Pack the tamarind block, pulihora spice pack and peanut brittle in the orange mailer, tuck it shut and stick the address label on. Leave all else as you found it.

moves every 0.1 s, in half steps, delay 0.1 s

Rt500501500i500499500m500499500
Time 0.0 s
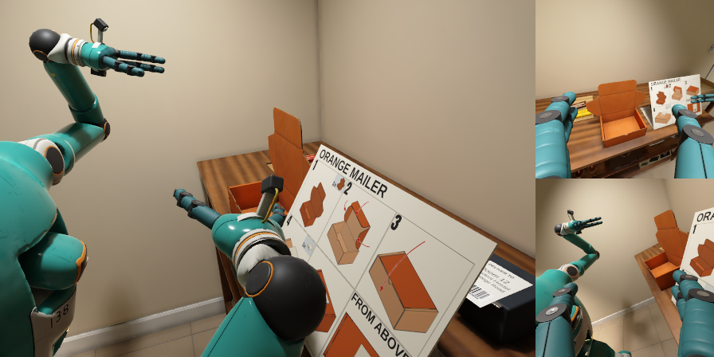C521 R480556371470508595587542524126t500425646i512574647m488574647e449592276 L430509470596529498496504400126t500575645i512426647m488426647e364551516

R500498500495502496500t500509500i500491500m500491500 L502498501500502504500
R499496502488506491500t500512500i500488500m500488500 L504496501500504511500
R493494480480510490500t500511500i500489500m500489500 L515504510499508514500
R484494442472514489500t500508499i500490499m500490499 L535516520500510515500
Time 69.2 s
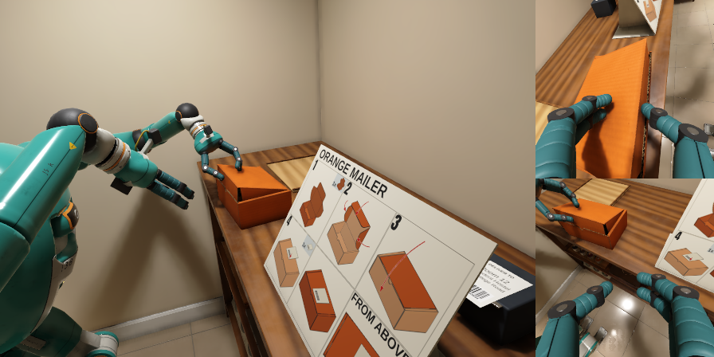C521 R447570417544574550575500434032t500475645i512524647m488524647e409557320 L464590502552568449417527452043t500531645i512475646m488467647e377579571

L498518499488500532500i500499500
L502518499489500530500t500501500i500495501m500501500
L502512501494500519500t500503500i500494500m500498500
L500506500498500508500m500497500
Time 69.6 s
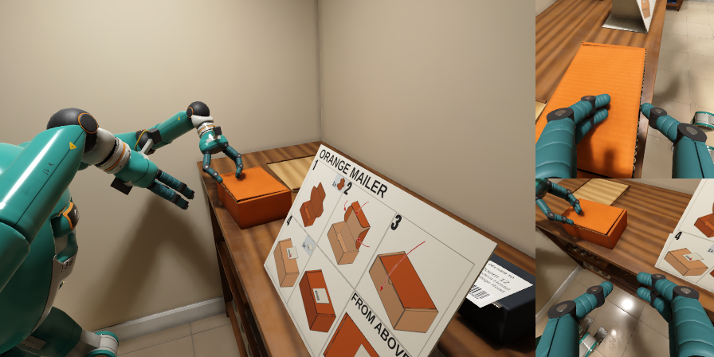C521 R447570417544574550575500434032t500475645i512524647m488524647e409557320 L464593501537573443413505450044t500531645i512472646m488469646e381579568

hold
L502502501i500498500m500497500
Lt500501500m500498501
L500500500
Lm500497501
hold
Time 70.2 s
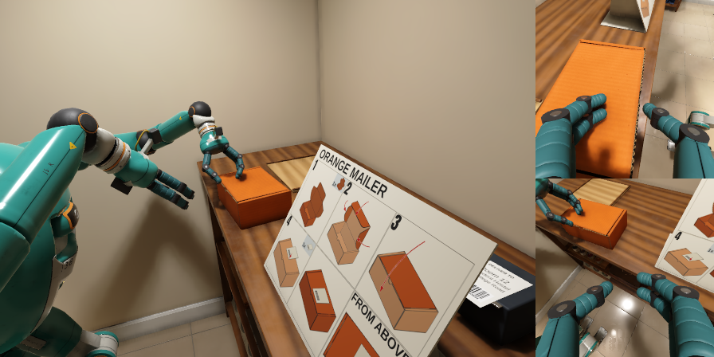C521 R447570417544574550575500434032t500475645i512524647m488524647e409557320 L463593501535574443413503451050t500534645i512467646m488467646e382579568

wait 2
L503502503
L505504504
R502500501 Lm500498501
hold
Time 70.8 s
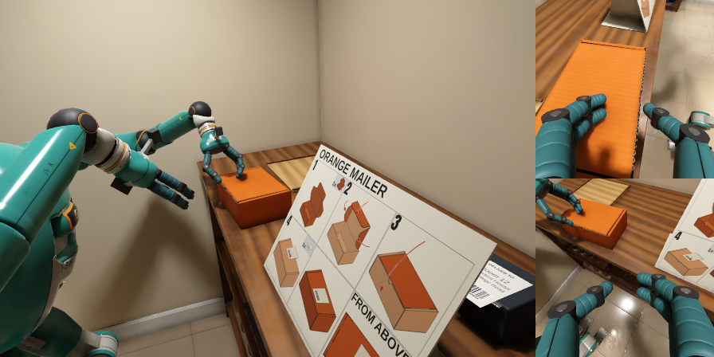C521 R447570417544574550575500434032t500475645i512524647m488524647e409557320 L464593501536574443413503450050t500534645i512467646m488467646e382579567

hold
hold
R500500500 L502476501t500498500i500501500m500501500
L503450503t500493499i500505500m500506499
L510436509t500487497i500510498m500512497
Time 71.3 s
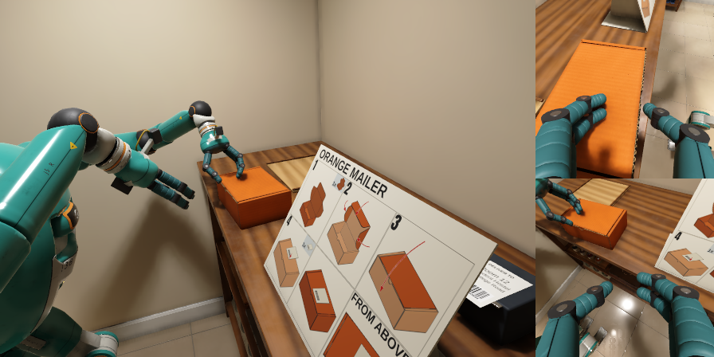C521 R447570417544574550575500434032t500475645i512524647m488524647e409557320 L464590502536574443413503450049t500533645i512467646m488467647e383577567

L516438515t500484496i500512498m500513497
L520440518500502500500t500504501i500498501m500497501
L520448518
L514468510
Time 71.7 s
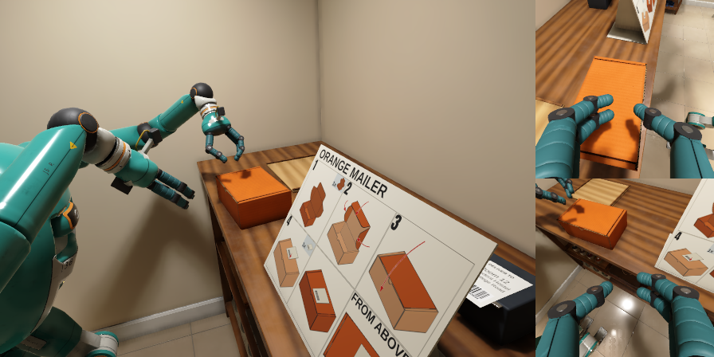C521 R447570417544574550575500434032t500475645i512524647m488524647e409557320 L467576505535574442413503451032t500524644i512474646m488475646e388570564

hold
Lm500498500
hold
hold
L502500501500498500500
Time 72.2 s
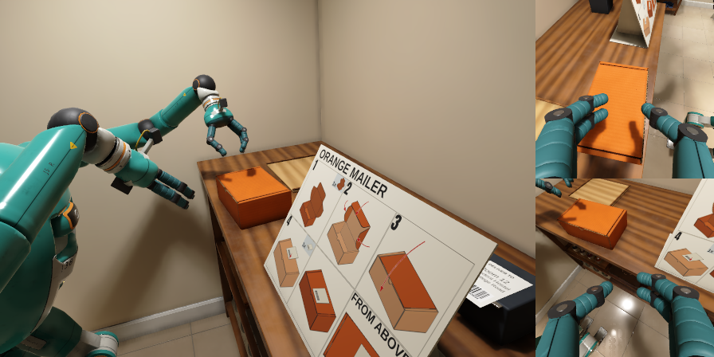C521 R447570417544574550575500434032t500475645i512524647m488524647e409557320 L469574506535574442413503451045t500532645i512469647m488469647e389569564

L508500502501496498500
L516500503499492496500
L524500505498488491500e494490507
L530498505499484489500e489488509
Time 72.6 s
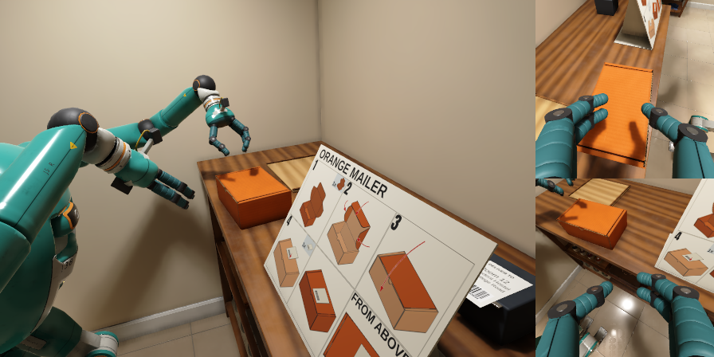C521 R447570417544574550575500434032t500475645i512524647m488524647e409557320 L471574506539573444415505447045t500532645i512469647m488469647e389569564

L535494508498480487500e492492506
L541494510496478484500e489492507
L544492513496476480500e486488511
L546488514497476476500e486486511
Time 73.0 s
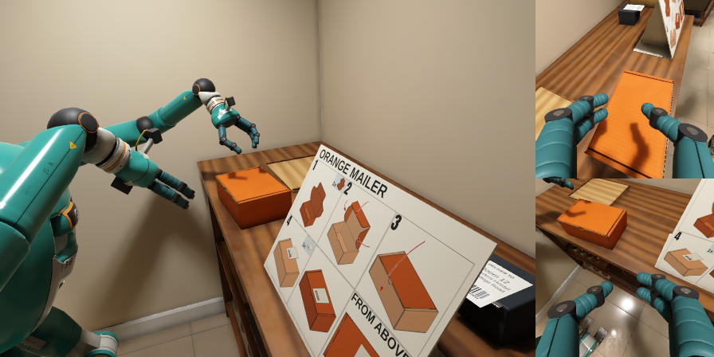C521 R447570417544574550575500434032t500475645i512524647m488524647e409557320 L480573509555567450425513435045t500532645i512469647m488469647e387567565

L547484516495478474500e484482512
L545480518492480471500e481482513
L540476518491480468500e481484513
L535472517491484466500e480482513
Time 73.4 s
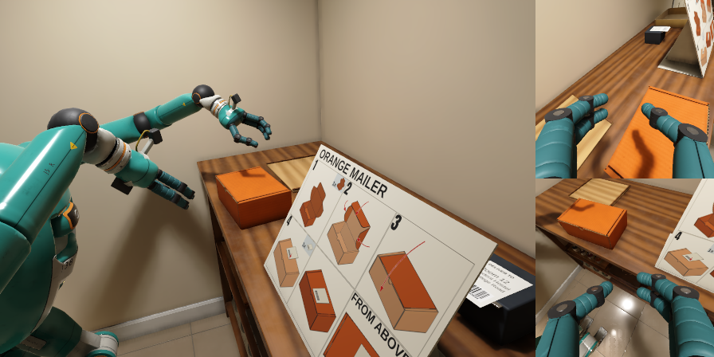C521 R447570417544574550575500434032t500475645i512524647m488524647e409557320 L492567513578548459443525421045t500532645i512469647m488469647e383562568

L527472514491490466500e480480511
L519470512490494464500e478480512
L512478508492500464500e480482511
L505480506494506465500e483484509
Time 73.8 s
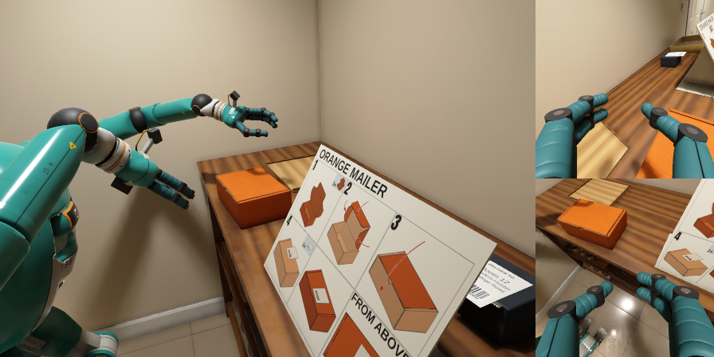C521 R447571417544574550575500434032t500475645i512524647m488524647e409557320 L497561516589523460454533417045t500532645i512469647m488469647e378558571

L495478503495510467500e483476507
L487490500498514470500e483478507
L483496501502518471500e484476506
L480512504505520476500
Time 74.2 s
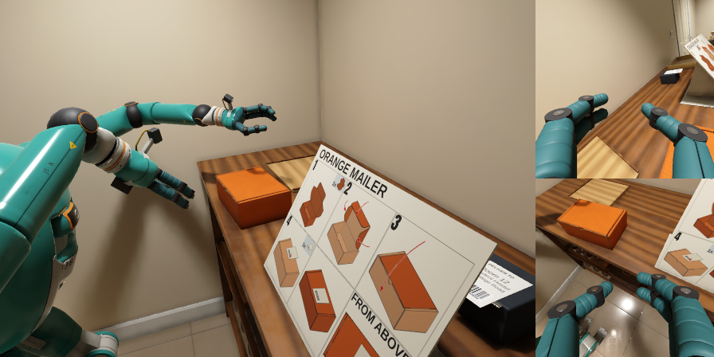C521 R447570417544574550575500434032t500475645i512524647m488524647e409557320 L495558516588504453456542421045t500532645i512469647m488469647e375554572

L475518505508522481500
L474524509510520486500
L476528512513518491500e492474498
L476530512514518494500e497472495
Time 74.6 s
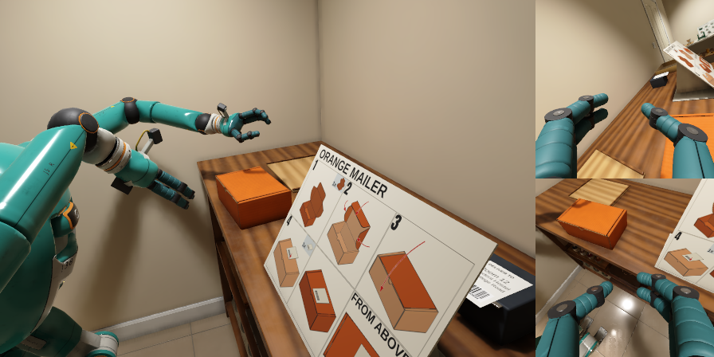C521 R447570417544574550575500434032t500475645i512524647m488524647e409557320 L489562517580497440450553431045t500532645i512469647m488469647e373550573

L477528514514516494500e497482497
L476532516513514498500e497484497
L476526516513514500500e497484497
L479522515513512500500e496490499
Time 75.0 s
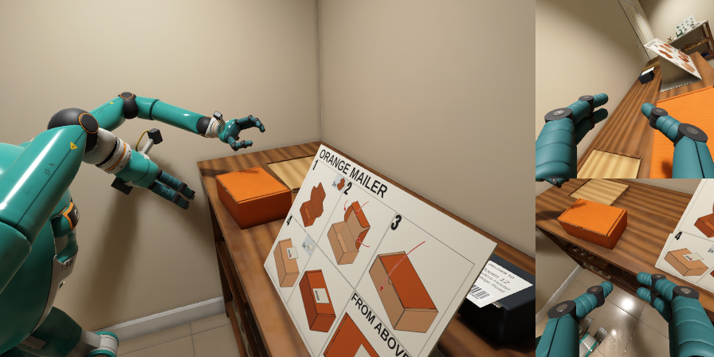C521 R447570417544574550575500434032t500475645i512524647m488524647e409557320 L483569521571502430443562445045t500532645i512469647m488469647e372544572

L481522513510510501500e496490499
L484518512506508502500e501492498
L488512507504506501500e503492497
L493510504504504501500e502498499
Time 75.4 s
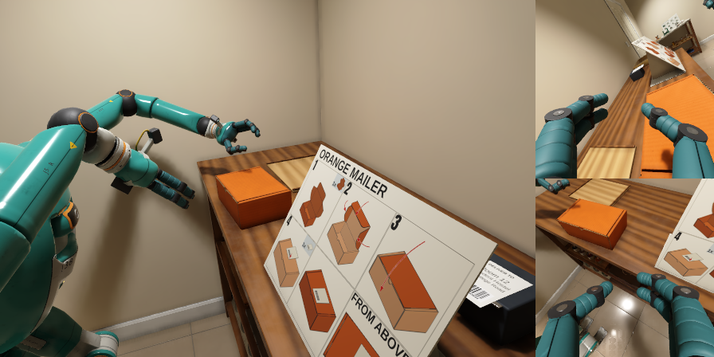C521 R447570417544574550575500434032t500475645i512524647m488524647e409557320 L480573523567507426440564452045t500532645i512469647m488469647e371543572

hold
L498500501
hold
hold
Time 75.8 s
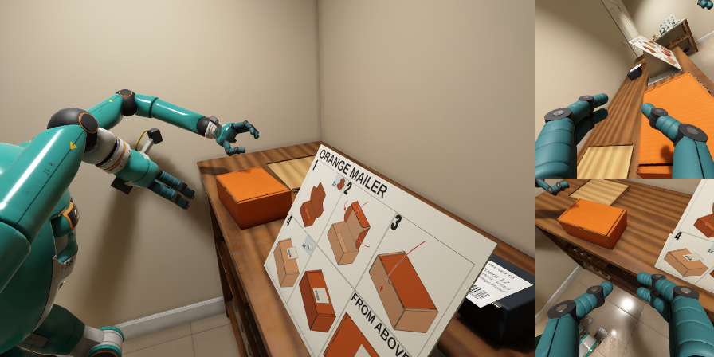C521 R447570417544574550575500434032t500475645i512524647m488524647e409557320 L479574523566508425439564453045t500532645i512469647m488469647e371542572

hold
B503498498
B510493492
B519487484
B529480476
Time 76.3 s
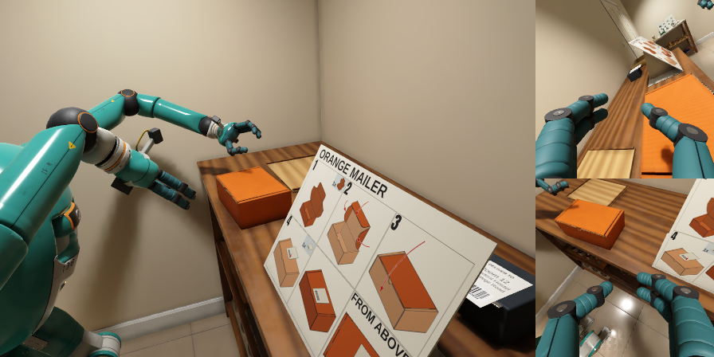C521 R449570414545574549574499433032t500475645i512524647m488524647e410557318 L482573520565508424439564454045t500532645i512469647m488469647e374542570

B537474470
B543469466
B546466462
L502500498 B548465459
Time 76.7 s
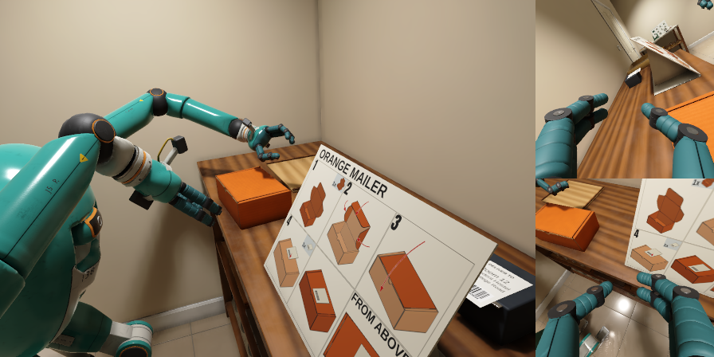C521 R466570394550574545567500426032t500475645i512524647m488524647e416557305 L509574497557508418434564460045t500532645i512469647m488469647e403542559

B549465459
B548465461
B545468463
B539472467
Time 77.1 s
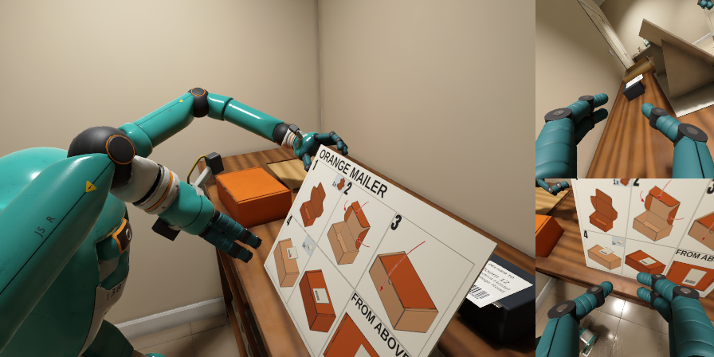C521 R484570367555574538558500418032t500475645i512524647m488524647e423557284 L540574463546508412430564469045t500532645i512469647m488469647e441542538

B532477473
B524483480
B515489487
hold
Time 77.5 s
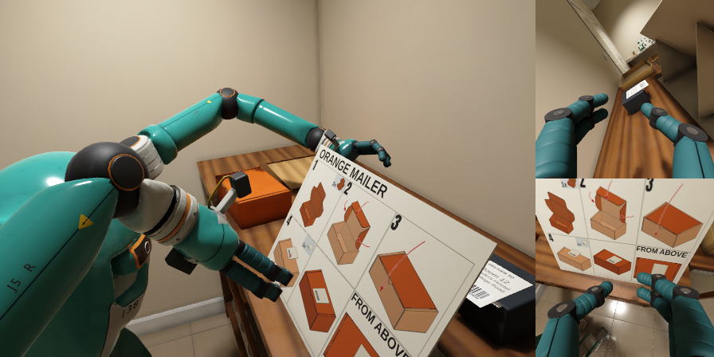C521 R493570348557574534551500414032t500475645i512524647m488524647e426557269 L556574440540508409428564474045t500532645i512469647m488469647e466542521

hold
hold
hold
hold
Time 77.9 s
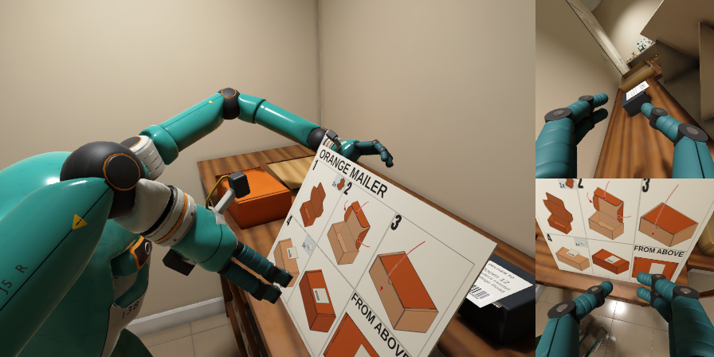C521 R493570348558574534551500414032t500475645i512524647m488524647e426557268 L556574440539508408428564474045t500532645i512469647m488469647e468542519

hold
hold
hold
hold
L504510484502500496500
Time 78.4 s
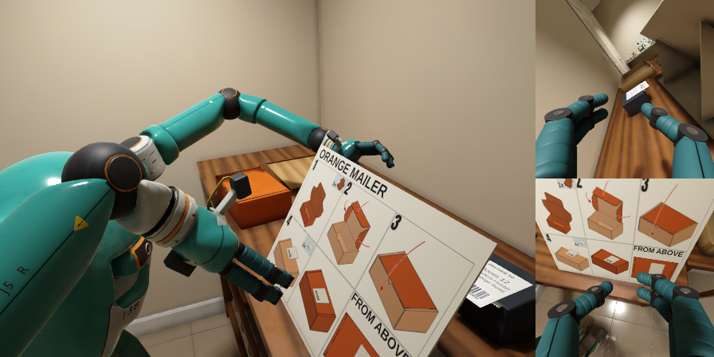C521 R493570348558574534551500414032t500475645i512524647m488524647e426557268 L556574439539508408428564475045t500532645i512469647m488469647e468542519

L505520466504500492500
L509528452504498490500
L511532444506498486500
L510536440506498484500
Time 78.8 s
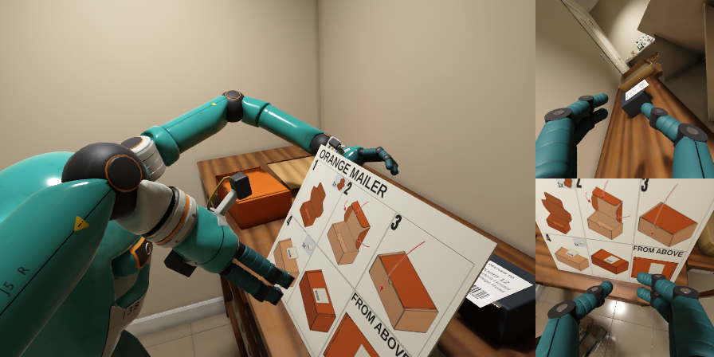C521 R493570348558574534551500414032t500475645i512524647m488524647e426557268 L557577433540508409431569476045t500532645i512469647m488469647e472545516

L510536440506498486500
L510536440506498486500
L512534440506498484500
L512534440506498486500
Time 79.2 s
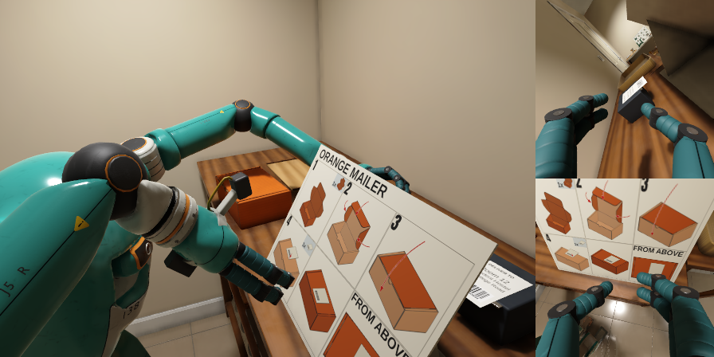C521 R493570348558574534551500414032t500475645i512524647m488524647e426557268 L560585419542507409440577479045t500532645i512469647m488469647e478552511

L510534440506498486500
L510532438506498486500
L510530438506498486500e525538461
L510528436506498484500e525534455
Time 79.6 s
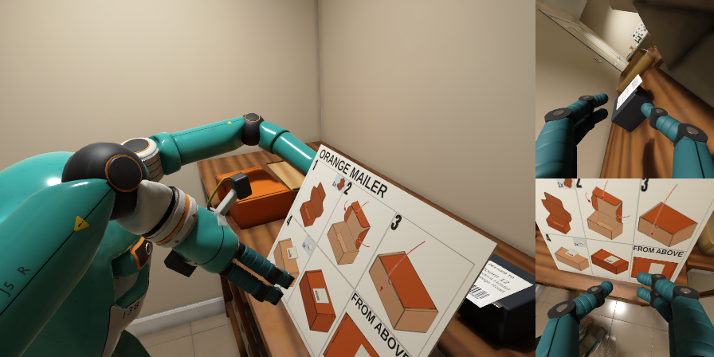C521 R493570348558574534551500414032t500475645i512524647m488524647e427557268 L563593404543506410451585482045t500532645i512469647m488469647e486563501

L510528438506498486500e521538457
L509522452504500490500e515536466
L507516468504500492500e509524476
L504504484
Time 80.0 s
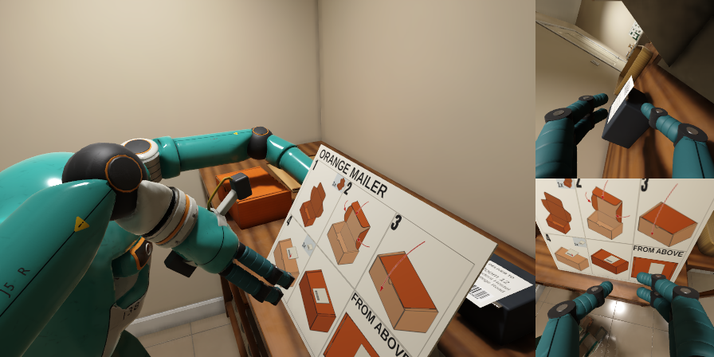C521 R493570348558574534551500414032t500475645i512524647m488524647e427557268 L564599393544506410458590485045t500532645i512469647m488469647e489569494

hold
hold
hold
L507502474t500496500i500505500m500504500
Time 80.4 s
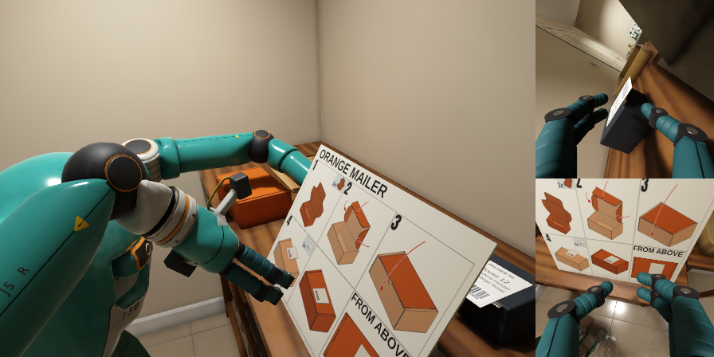C521 R493570348558574534551500414032t500475645i512524647m488524647e427557268 L565599391544505411460591486045t500532645i512469647m488469647e490570492

L515504446500498500500t500495500m500505500
L520504429i500506500m500505500
L522504431t500495500i500506500m500505500
L519500444t500495500i500506500m500505500
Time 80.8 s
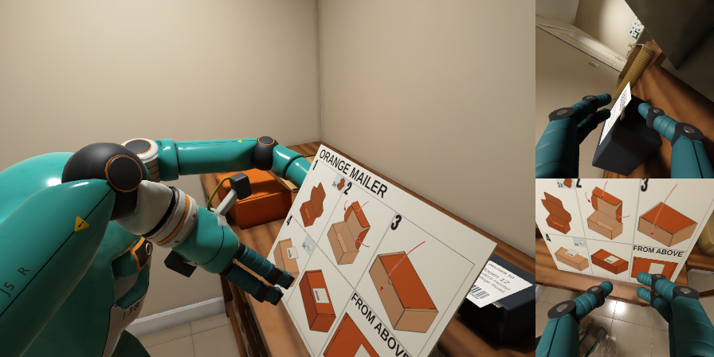C521 R493570348558574534551500414032t500475645i512524647m488524647e427557268 L568600379545505411460591485036t500527645i512475647m488473647e492572484

L515500462i500506500m500505500
L509498480t500495500i500506500m500505500
L506498492t500496500i500506500m500505500
Lt500496500i500506500m500505500
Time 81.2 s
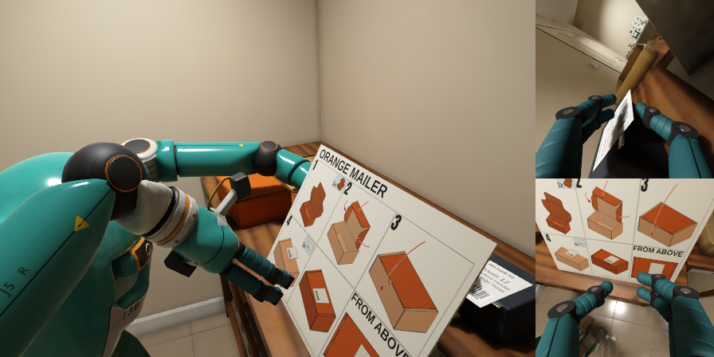C521 R493570348558574534551500414032t500475645i512524647m488524647e427557268 L571600371545505411460591486024t500521645i512481647m488479647e494573474

L502498500t500496500i500506500m500505500
L500496500t500496500i500506500m500505500
Lt500496500i500506500m500505500
L500496502t500496500i500506500m500505500
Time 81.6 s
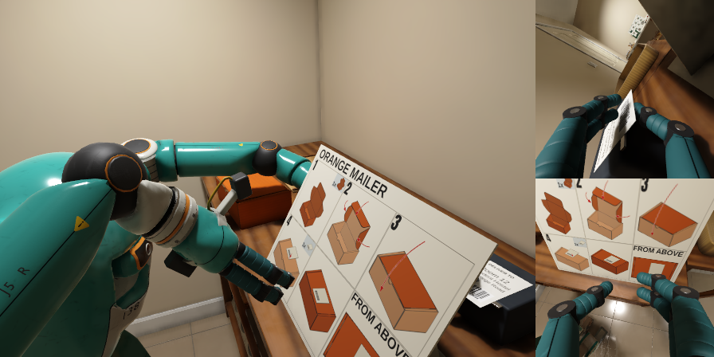C521 R493570348558574534551500414032t500475645i512524647m488524647e427557268 L571599371545505411460591485013t500517645i512488647m488485647e495572473

Lt500496500i500506500m500505500
L502498500t500496500i500505500m500505500
L502498500t500496500m500505500
L500496500t500496500m500505499
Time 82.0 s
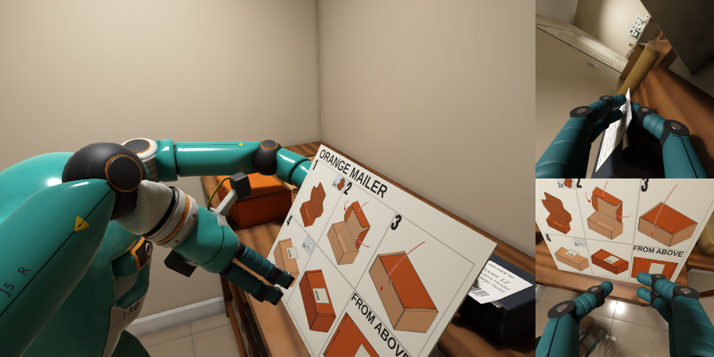C521 R493570348558574534551500414032t500475645i512524647m488524647e427557268 L572599372545505411460591485003t500512645i512494647m488490647e495572473

Lt500496500m500505499
L500498500t500495500m500501500
L500498500t500499500i500502499
Lt500497498i500505498m500504498
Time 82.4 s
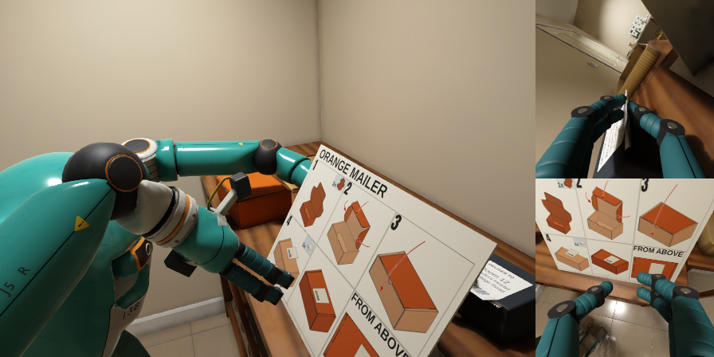C521 R493570348558574534551500414032t500475645i512524647m488524647e427557268 L572598372545505411460591485000t500509646i512494648m488492647e495572473

Lt500495497i500507497m500505498
Lt500494497m500505498
L500498500
hold
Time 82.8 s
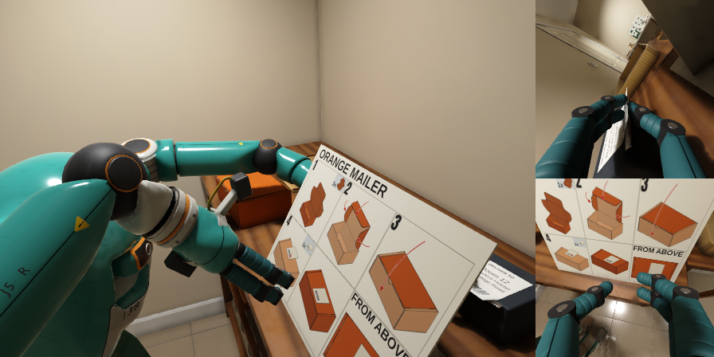C521 R493570348558574534551500414032t500475645i512524647m488524647e427557268 L572598372545505411460591485000t500509645i512496647m488493647e495571473

hold
L498494500i500505498
L498484500
L500472500
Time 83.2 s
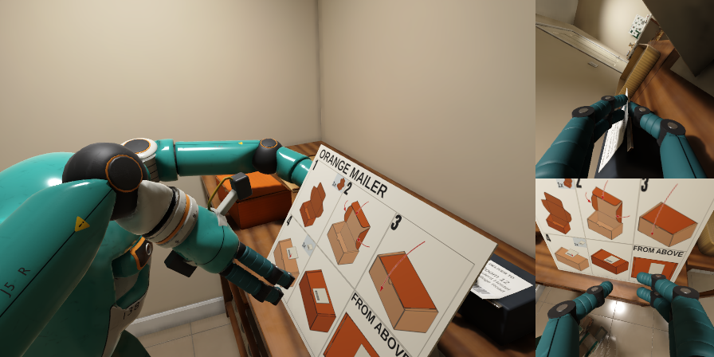C521 R493570348558574534551500414032t500475645i512524647m488524647e427557268 L572597372545505411460591485000t500509645i512496647m488494646e495571473

L500462500500500502500
L504448502498500506500
L508436504496500508500
L512430506496500510500
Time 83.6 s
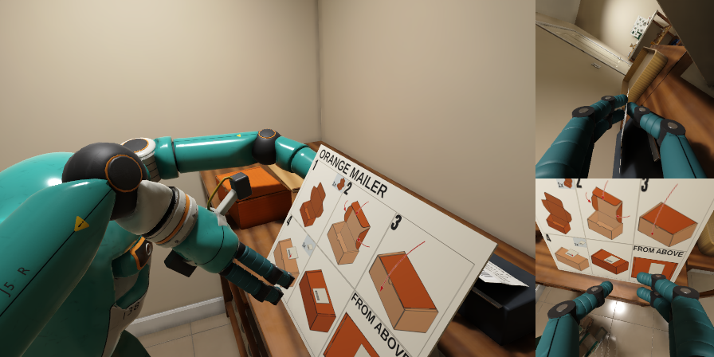C521 R493570348558574534551500414032t500475645i512524647m488524647e427557268 L573585372545506411457589484000t500509645i512496647m488494646e495562474

L514428508496500510500
L513430522498500506500
L505436538
L493456556
